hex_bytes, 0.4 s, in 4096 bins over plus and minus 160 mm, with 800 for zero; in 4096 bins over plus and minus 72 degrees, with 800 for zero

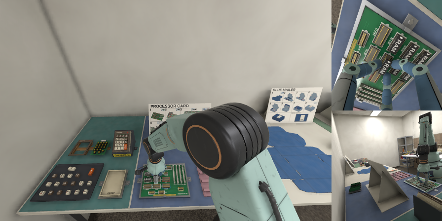R -47 652 343, 0 100 -1, -3 1 100, 22, tips 0 -19 147, 16 10 146, -16 10 146. Base. Camera 690, 0 56 83, 100 0 0

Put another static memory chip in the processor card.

8017F7868800800800DD3800800800800800800800800800800800800
